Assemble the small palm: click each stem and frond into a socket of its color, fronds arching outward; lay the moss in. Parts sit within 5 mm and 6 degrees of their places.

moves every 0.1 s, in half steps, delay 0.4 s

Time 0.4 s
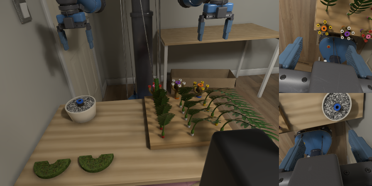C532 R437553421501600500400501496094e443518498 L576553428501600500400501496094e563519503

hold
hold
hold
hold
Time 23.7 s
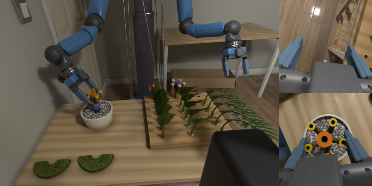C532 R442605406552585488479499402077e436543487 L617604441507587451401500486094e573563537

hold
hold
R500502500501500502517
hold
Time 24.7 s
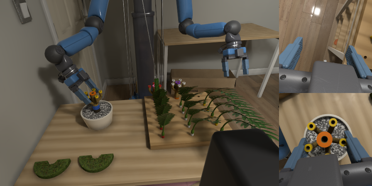C532 R442605406552585488479499402077e437544488 L617604440507587451401500486094e573563537

R481458506500502500500
R487460506500504500500
R508464506500510500494
R533464507500518500500
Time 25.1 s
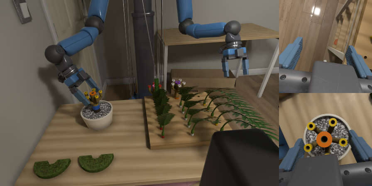C532 R442604406551585488479499402094e437544488 L617604440507587451401500486094e573563537

R558466512500526500500
R576470515499534498500
R587478519499536498500
R594486521500536500500
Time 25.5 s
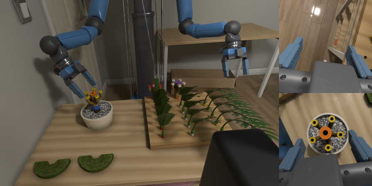C532 R440595407550585486474499403094e437546491 L617604440507587451401500486094e573563537

R597496525500536500500
R597504529499534498500
R596512533499532498500
R597518535499530498500
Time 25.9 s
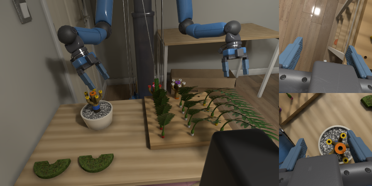C532 R455589410546585474452499412088e446554502 L617604440507587451401500486094e573563537

R595520536499530498500
R592522535499530498500
R593522537501530498500
R593522537502530499500
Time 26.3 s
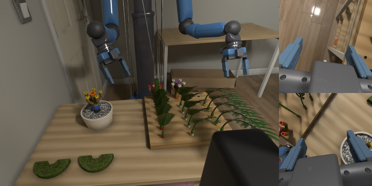C532 R477589416537585463431499428088e455561515 L617604440507587451401500486094e573563537

R595520536500530500500
R595518536499530498500
R595516536499532498500
R595514536499532498500
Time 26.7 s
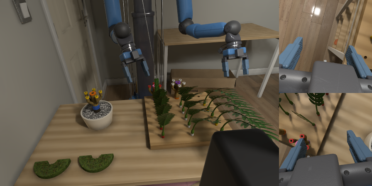C532 R497594424528585455416499446088e460563525 L617604440507587451401500486094e573563537

R594514534499532498500
R592512535502532499500
R581512532502528499500
R561510523499520498500
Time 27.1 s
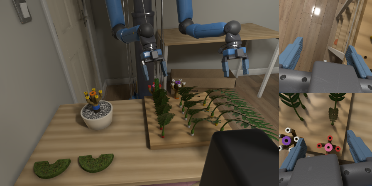C532 R518598432517585450406499467088e465563528 L617604440507587451401500486094e573563537

R538506516499512498500
R517502507
hold
hold
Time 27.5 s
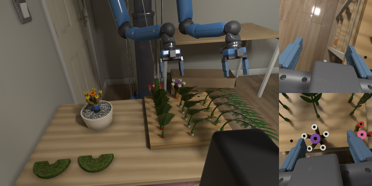C532 R538601440505585447401499490088e476560524 L617604440507587451401500486094e573563537

hold
R499516490
R500532479
R501536477
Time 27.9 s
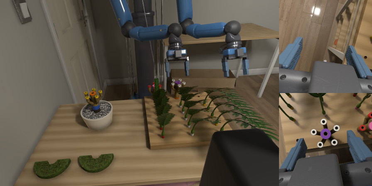C532 R543602442502585447400500495088e480559523 L617604440507587451401500486094e573563537

R500532479
R499530482
R502526485
R502520487
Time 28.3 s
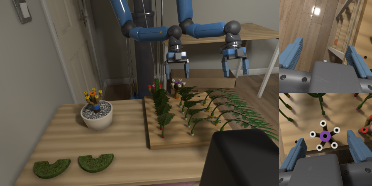C532 R543606440502585447400500495088e481559522 L617604440507587451401500486094e573563537

R499514490
R498508494
hold
hold
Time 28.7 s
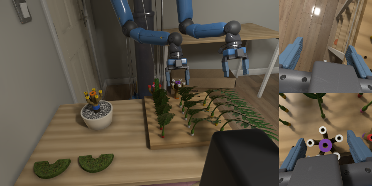C532 R543613435502585447400500495088e482557519 L617604440507587451401500486094e573563537

R501500502500500500460
R501500502500500500460
R500498500500500500460
hold
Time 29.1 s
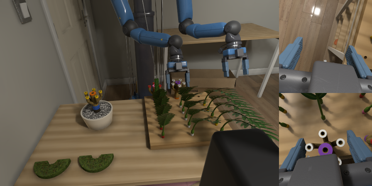C532 R543615434502585447400500495088e483557518 L617604440507587451401500486094e573563537

R500500500500500500460
R500500500500500500460
R500500500500500500490
R500500500500500500490
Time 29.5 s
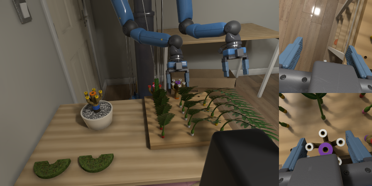C532 R543615434502585447400500495075e483557518 L617604440507587451401500486094e573563537

R500500500500500500490
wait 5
R500478500
R500456500
R498446501
R496444499
R483442493500496500500
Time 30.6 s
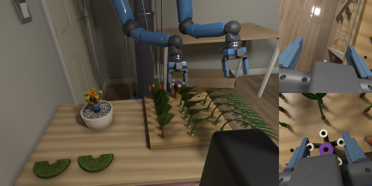C532 R544615434502585447400500495070e483557518 L617604440507587451401500486094e573563537

R466440483500490500500
R443436478498484501500
R427436474498480501500
R415442474498480501500
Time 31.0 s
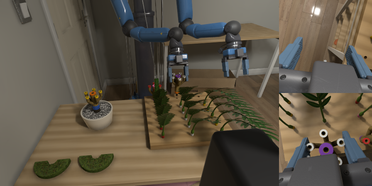C532 R543604434502585447400500495070e482557518 L617604440507587451401500486094e573563537

R409450475498482501500
R406460480498482501500
R403468484500482500500
R399472485500484500500
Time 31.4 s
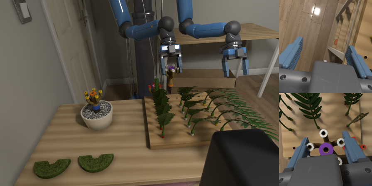C532 R532590429509584447401500483070e476559519 L617604440507587451401500486094e573563537

R396478488501484502500
R397482490501484502500
R397486490501486502500
R397488490501486502500
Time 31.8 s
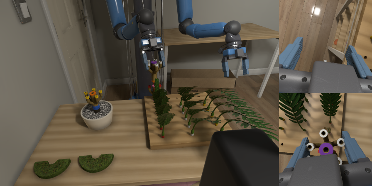C532 R511581425517584448405500469070e467561521 L617604440507587451401500486094e573563537

R397488490501484502500
R396488488501484502500
R396488488501484502500
R395486486501482502500
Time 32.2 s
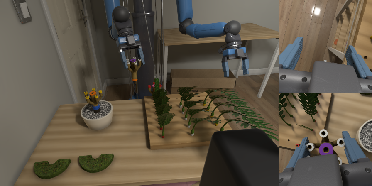C532 R488577422522584451409500458070e460562521 L617604440507587451401500486094e573563537

R395488486501482502500
R397490485500484500500
R403492484500486500500
R421494487501488502500
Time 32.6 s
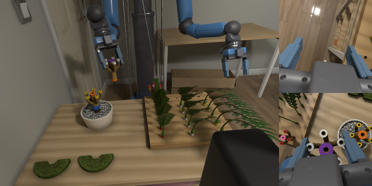C532 R465574420528585454415499447070e453561517 L617604440507587451401500486094e573563537

R445496490501492502500
R471496494
R491498499500498500500
hold
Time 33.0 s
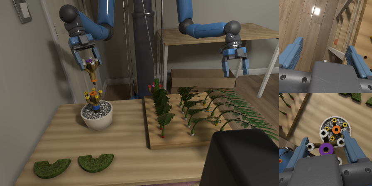C532 R442572416534585458423499436070e444558509 L617604440507587451401500486094e573563537

hold
hold
hold
R518502482
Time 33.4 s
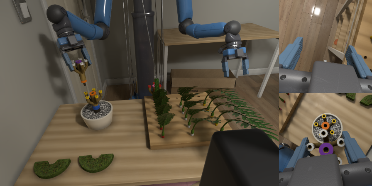C532 R434572415535585460426499433070e440555506 L617604440507587451401500486094e573563537

R533504465
R538504461
R533506465
R526504469
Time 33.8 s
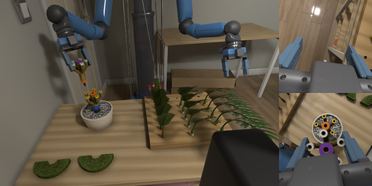C532 R435572414535585460426499433070e440555506 L617604440507587451401500486094e573563537

R522502477
R514500485
R510502491
R505510496
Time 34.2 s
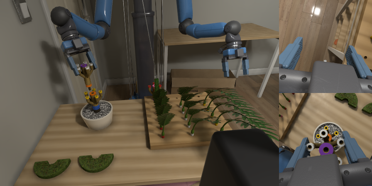C532 R443573406535585460426499433070e442553501 L617604440507587451401500486094e573563537

R500518500
R498522501
R498524501
R501526502
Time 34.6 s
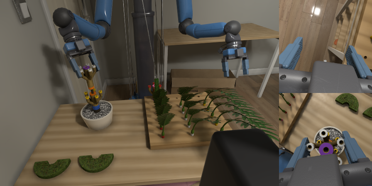C532 R446574403535585460426499433070e444552498 L617604440507587451401500486094e573563537

R501528502
R501530502
R500540500
R500548500
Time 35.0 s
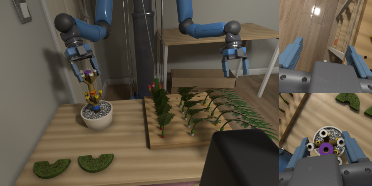C532 R446579402535585460426499433070e444553500 L617604440507587451401500486094e573563537

R498552501
R498554501
R498552501
R498540501
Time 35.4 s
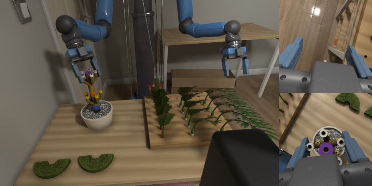C532 R446580403535584459426498433070e444553500 L617604441507587450401500486094e573562537

R500526500
R500512500
R499500502
hold
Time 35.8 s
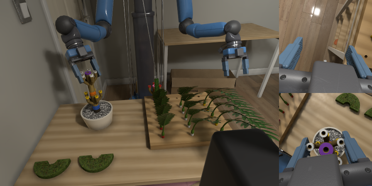C532 R446580403536583458426498433070e444553500 L617604441507587450401500486094e573563537

hold
hold
hold
hold
